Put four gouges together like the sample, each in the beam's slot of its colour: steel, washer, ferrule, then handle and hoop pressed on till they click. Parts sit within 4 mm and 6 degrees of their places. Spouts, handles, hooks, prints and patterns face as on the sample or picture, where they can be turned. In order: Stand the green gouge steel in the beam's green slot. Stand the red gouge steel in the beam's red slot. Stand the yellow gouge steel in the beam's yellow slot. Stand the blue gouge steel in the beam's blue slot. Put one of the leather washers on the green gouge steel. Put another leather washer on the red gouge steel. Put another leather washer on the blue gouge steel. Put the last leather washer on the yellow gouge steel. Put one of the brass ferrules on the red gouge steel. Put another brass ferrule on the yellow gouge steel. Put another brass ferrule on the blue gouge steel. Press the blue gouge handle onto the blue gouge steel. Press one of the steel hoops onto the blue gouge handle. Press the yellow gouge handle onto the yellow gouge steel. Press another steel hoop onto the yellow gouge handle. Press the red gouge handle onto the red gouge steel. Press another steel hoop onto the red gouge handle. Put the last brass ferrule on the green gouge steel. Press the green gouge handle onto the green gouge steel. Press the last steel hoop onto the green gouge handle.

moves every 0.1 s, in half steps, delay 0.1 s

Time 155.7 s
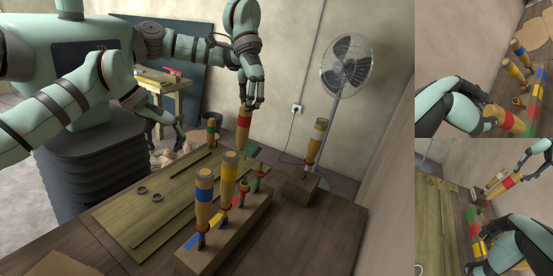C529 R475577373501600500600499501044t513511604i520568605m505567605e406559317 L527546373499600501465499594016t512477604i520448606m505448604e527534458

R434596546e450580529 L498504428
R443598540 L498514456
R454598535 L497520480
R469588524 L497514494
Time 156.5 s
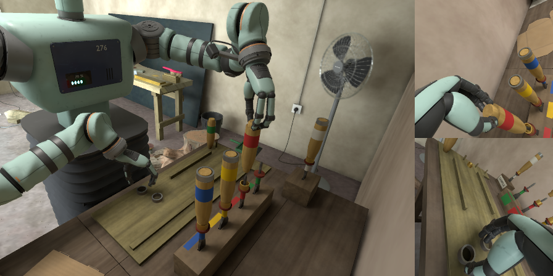C529 R458613384501600500600499501044t513511604i520568605m505567605e388580326 L528549359500600500465500594016t512477604i521448606m505448604e524536448

hold
hold
hold
hold
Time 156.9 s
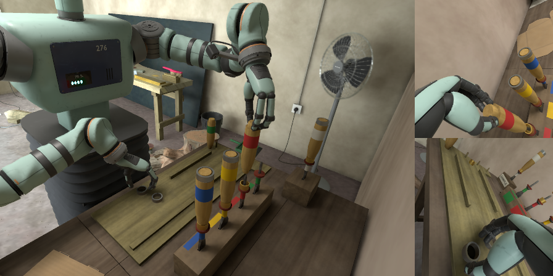C529 R458615384501600500600499501044t513511604i520568605m505567605e387581327 L528549359500600500465500594016t513477604i521448606m505448604e524536448

hold
R500496502
hold
R500498502
hold
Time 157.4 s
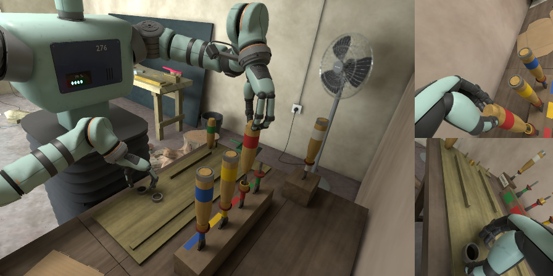C529 R458615385501600500600499501044t513511604i520568605m505567605e388581327 L528549359500600500465500594016t513477605i521448606m505448604e524536448

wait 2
R498508500t500506500i500495500m500495500 L498500502498500500500
R498520500498500502500 L498504500496500499500
R498516500t500506500i500495500m500495500 L498506500
R498508502t500505500i500495500m500495500 L498506502
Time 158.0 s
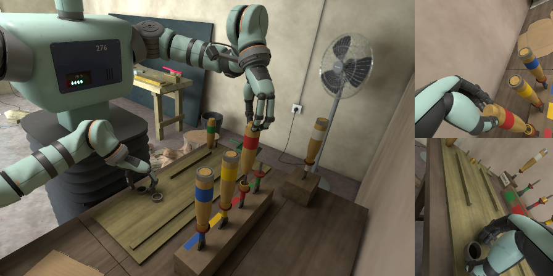C529 R458618384500600500600500501036t513515605i520564605m505563605e387581327 L528550359501600498465502594016t513477605i521448606m505448604e524538449

Rt500504500i500495500m500495500 L498506502
Rt500504500i500495500m500495500 L498506502
Rt500504500i500495500m500495500
Rt500501500i500499500m501500500
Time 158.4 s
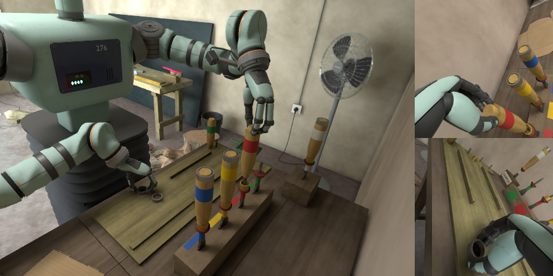C529 R458619384500600500600500501028t513519605i520559605m505558605e387582327 L528552359501600498465502594016t513477605i521448606m505448604e524539449

Rt501507498i500497499m500498499
Rt501514496i499495498m500496498
Rt501517495i499492498m499493497 L498498500t503481494i497513495
Rt501515496 L498504502t503477492i497515494m500508497
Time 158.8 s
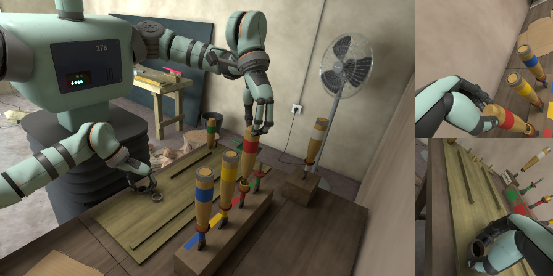C529 R458619384500600500600500501025t513521604i520558605m505558605e387582327 L528552359501600498465502594016t513477605i521448606m505448604e524539449

Rt501515496i499491498m500492497 L496512503t503476491
L498518502498500498500t503475491i497516494m500509497
Rm500493498 L498522502
L498524502500500500500
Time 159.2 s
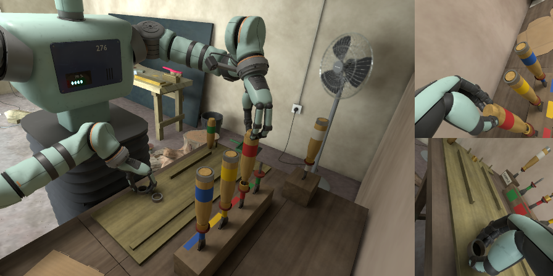C529 R458619384500600500600500501024t513521604i520558605m506557605e387582327 L528556359501600497465503594016t513476604i520448606m505448605e524542450

L498522502
L498522500
L498522500
L500528502
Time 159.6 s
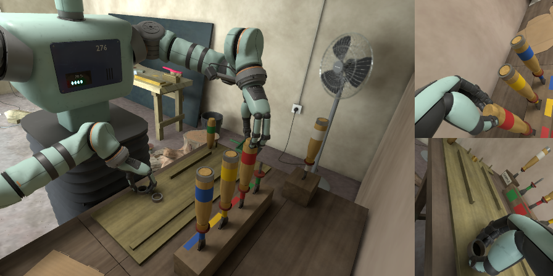C529 R458619385500600500600500501024t513521604i520558605m505557605e387582327 L528560359501600497465503594016t513476605i520448606m505448605e523544451

L502534502i498515495m500511496
L506534499
hold
hold
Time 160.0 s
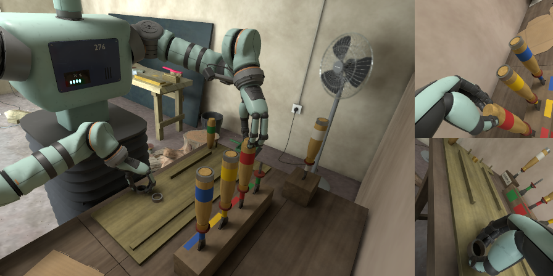C529 R458619385500600499600500501024t513521604i520558605m505557605e387581327 L527560359502600496465504594016t514476604i520448606m506448605e523544451

hold
L504516501t501481494i498511496m499508497
R504494497t502513497i499492498m500494498 L504500501t500493498i499504499m500503499
R502476498t502512497i499493498e507490493 L504494499t500501500i500499500m500499500
